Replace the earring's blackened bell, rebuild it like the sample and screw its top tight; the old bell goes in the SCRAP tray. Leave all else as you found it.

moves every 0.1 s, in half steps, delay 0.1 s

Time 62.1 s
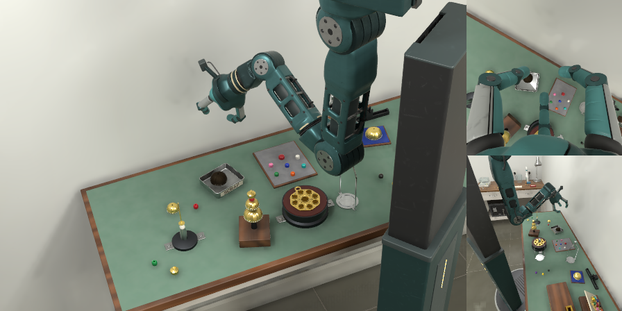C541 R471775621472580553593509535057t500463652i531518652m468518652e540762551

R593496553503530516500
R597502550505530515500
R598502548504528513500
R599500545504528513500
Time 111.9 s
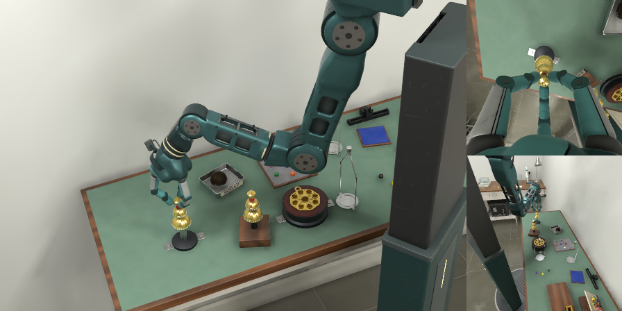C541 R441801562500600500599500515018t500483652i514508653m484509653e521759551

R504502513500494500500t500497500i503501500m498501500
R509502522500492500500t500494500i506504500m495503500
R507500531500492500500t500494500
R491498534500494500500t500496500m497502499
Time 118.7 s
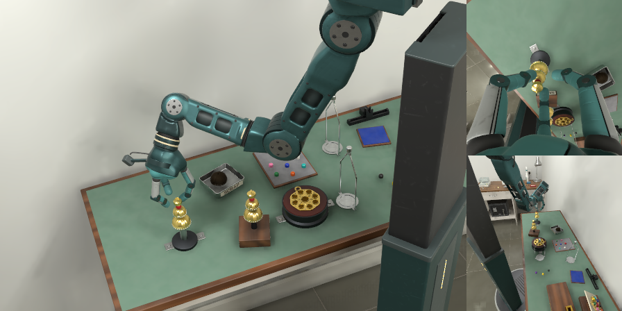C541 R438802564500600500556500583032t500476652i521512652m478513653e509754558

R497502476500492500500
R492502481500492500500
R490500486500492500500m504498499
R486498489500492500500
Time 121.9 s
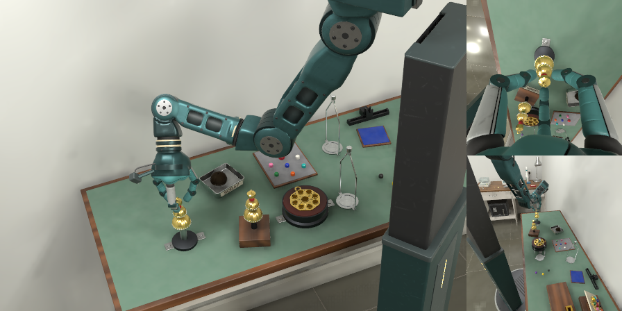C541 R441802561500600500504500600032t500476652i521512653m479512653e504752559

hold
R500500500
hold
Rt500503500i497499500m503498500
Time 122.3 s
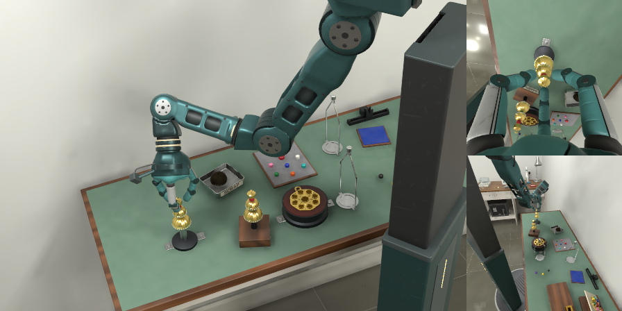C541 R441802561500600500502500600032t500476652i521512653m479512653e504752559

Rt500505500i496497500m505497500
Rt500505500
Rt500505500i495497500m505497500
R500500500500502500500t500505500i495497500m505497500
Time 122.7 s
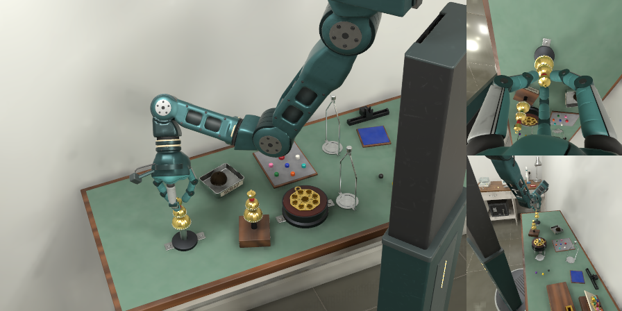C541 R441802561500600500502500600023t500480652i517510653m482510653e504752559

Rt500505500i495497500m505497500
R500500500500504500500t500501499i498499499m503498498
R500502500500512500500t500504497i493496496m508495495
R500502500500524500500t500508495i488493493m513493492
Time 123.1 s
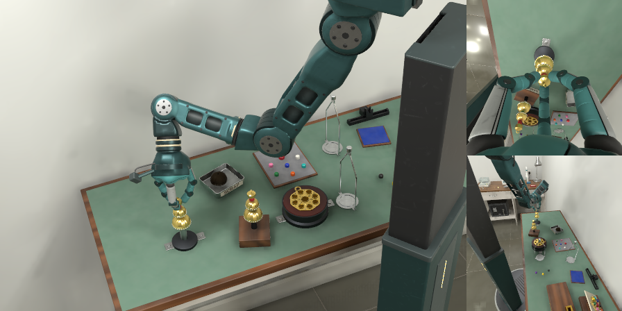C541 R441802561500600500505500600018t500483653i515509653m485509654e504752559

R500500500500552500500t500511495i486492492m515491492
R500500500500580500500m514492492
R499500498501592502500t500510496
R501500498501594502500i488493493
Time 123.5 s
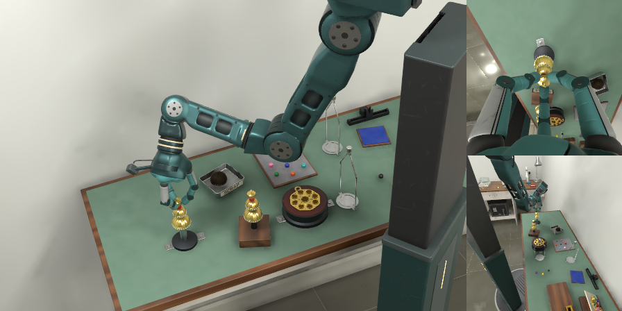C541 R441802562501600500547500588015t500484652i513508652m486508652e510755558

R499500498500596500500
R499500498500596500500
R499500498500594500500
R499500498501588502500
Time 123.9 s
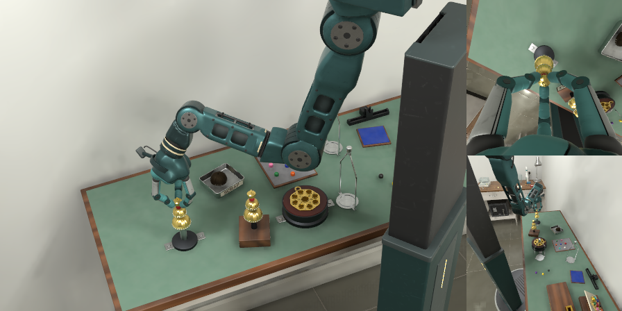C541 R441802562501600500593500536015t500484652i514508652m486508652e519758553

R498500499502556501500
hold
hold
R500500500500500500500
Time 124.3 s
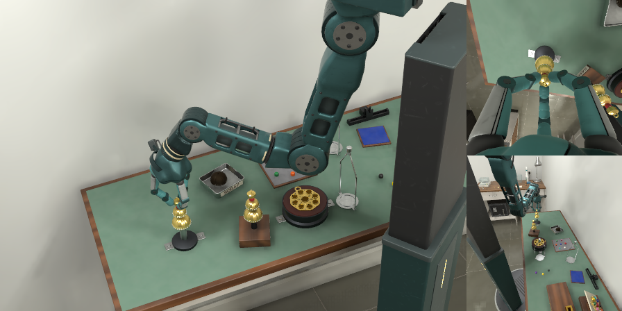C541 R441802561500600500600500504015t500485652i514508652m486508652e522759551

Rt500506497i490494495m510494496
Rt500502499i496498499m503498499
R500500500500498500500t500499500i501500500m499500500
R500500500500490500500t500499500i501501500
R500502500500478500500t500498500i501501500m499501500
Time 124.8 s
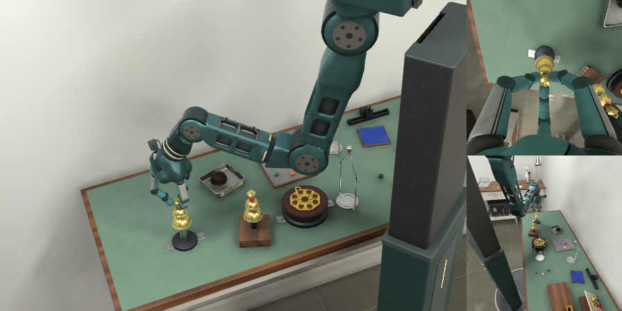C541 R441802561500600500600500504016t500484652i515509653m486508652e522759551

R502502499499444498500t500498500i502501500m498501500
R502500499499410498500t500494500i505503500m495503500
R500500500500392500500t500494500i505503499
R499500502501396502500i503502499
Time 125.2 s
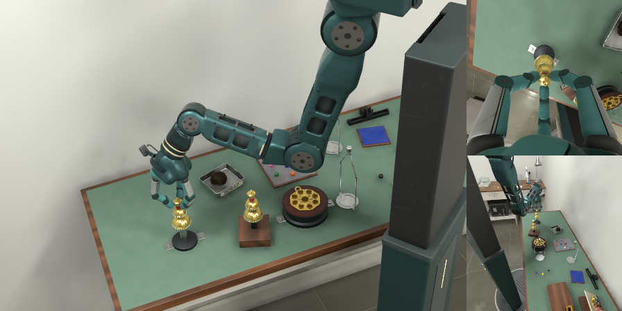C541 R441802561501600500590499543023t500481652i518510653m483510652e519758553

R498498501499434502500
R498498501498476501500
hold
hold
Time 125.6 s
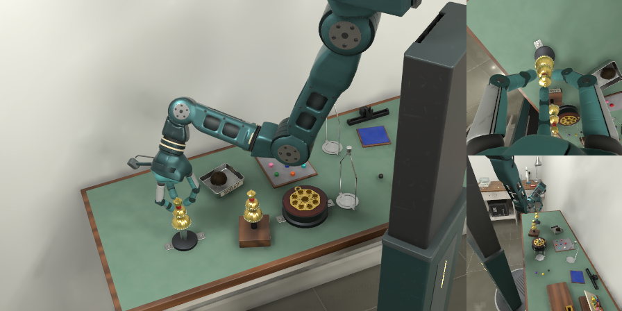C541 R441802561500600500558500581031t500476652i521512652m480512652e514756556

Rt500502500i499499500m502499500
Rt500504500i497498500m504498500
R500500500500502500500t500504500
Rt500504500i497498500m504498500
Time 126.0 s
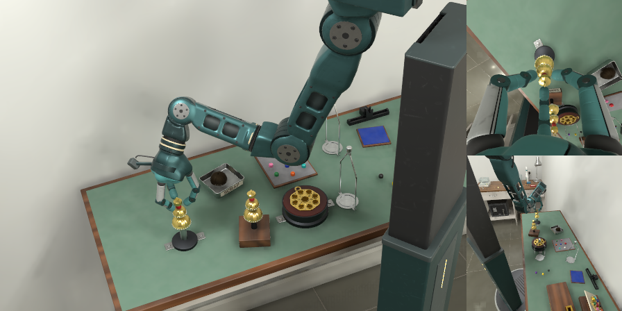C541 R441802561500600500559500581030t500477652i521512652m480511652e513756556

Rt500504500i497498500m504498500
R500500500500504500500t500504500i497498500m504498500
R500500500500512500500t500504500i497498500m505497500
R500500500500526500500t500499500i496498500m500500499
